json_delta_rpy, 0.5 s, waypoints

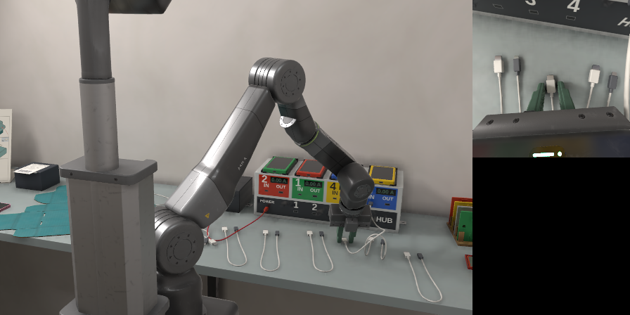R 566 -327 15, 41 11 -91, 27 -96 0, 23. Base. Camera -848 -440 641, 92 29 -27, 31 -95 1

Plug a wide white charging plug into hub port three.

{"arm": {"position": {"x": 0.0, "y": 0.0, "z": 2.0}, "grip": 0.00}, "base": {"forward": 0.4, "left": -0.1, "turn_left": 0.0}}
